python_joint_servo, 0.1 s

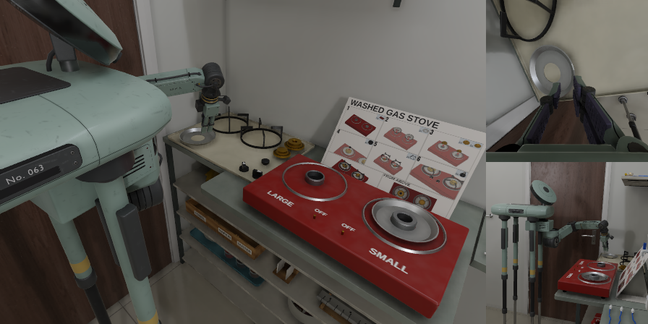R joints -70 105 77 109 -85 -101 172, 714 189 955, 20 35 -92, -45 -80 -40, 22. Torso joints 602. Base. Camera -103 -522 1459, 71 46 -53, 55 -83 3
arm.servo_j([-1.224, 1.837, 1.339, 1.894, -1.484, -1.767, 3.005])
arm.gripper.move(0.022)
torso.move(0.602)
base.move(0.000, 0.000, 0.000)

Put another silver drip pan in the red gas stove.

arm.servo_j([-1.227, 1.824, 1.370, 1.888, -1.445, -1.756, 2.988])
